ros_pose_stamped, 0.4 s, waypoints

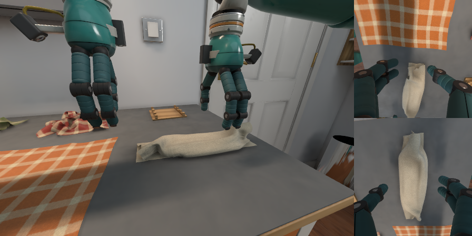R 442 -165 266, 1 0 -100, -100 -5 -1, 97, tips 0 -58 145, 12 56 147, -12 57 147. L 423 53 289, 1 0 -100, 100 6 1, 55, tips 0 36 145, 12 -36 146, -12 -36 146. Base. Head -12 20. Camera 190 -20 352, 92 -20 -34, -21 -98 0
right_pose: {position: {x: 0.4420, y: -0.1652, z: 0.2658}, orientation: {x: -0.725, y: 0.689, z: -0.004, w: 0.003}}
right_gripper: {position: 0.0972}
right_thumb: {thumb_x: 0.0000, thumb_y: -0.0579, thumb_z: 0.1454}
right_index: {index_x: 0.0115, index_y: 0.0563, index_z: 0.1469}
right_middle: {middle_x: -0.0115, middle_y: 0.0566, middle_z: 0.1466}
left_pose: {position: {x: 0.4233, y: 0.0528, z: 0.2886}, orientation: {x: 0.687, y: 0.727, z: 0.003, w: 0.005}}
left_gripper: {position: 0.0550}
left_thumb: {thumb_x: 0.0000, thumb_y: 0.0365, thumb_z: 0.1452}
left_index: {index_x: 0.0115, index_y: -0.0356, index_z: 0.1463}
left_middle: {middle_x: -0.0115, middle_y: -0.0357, middle_z: 0.1464}
base: {forward: 0.0000, left: 0.0000, turn_left: 0.000}
head: {pan: -0.211, tilt: 0.351}

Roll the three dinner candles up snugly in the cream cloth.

right_pose: {position: {x: 0.4424, y: -0.1454, z: 0.2437}, orientation: {x: -0.725, y: 0.689, z: -0.004, w: 0.004}}
right_gripper: {position: 0.0975}
right_thumb: {thumb_x: 0.0000, thumb_y: -0.0581, thumb_z: 0.1453}
right_index: {index_x: 0.0115, index_y: 0.0559, index_z: 0.1468}
right_middle: {middle_x: -0.0115, middle_y: 0.0570, middle_z: 0.1465}
left_pose: {position: {x: 0.4227, y: 0.0736, z: 0.2874}, orientation: {x: 0.687, y: 0.727, z: 0.003, w: 0.004}}
left_gripper: {position: 0.0554}
left_thumb: {thumb_x: 0.0000, thumb_y: 0.0368, thumb_z: 0.1452}
left_index: {index_x: 0.0115, index_y: -0.0360, index_z: 0.1463}
left_middle: {middle_x: -0.0115, middle_y: -0.0361, middle_z: 0.1461}
head: {pan: -0.209, tilt: 0.351}
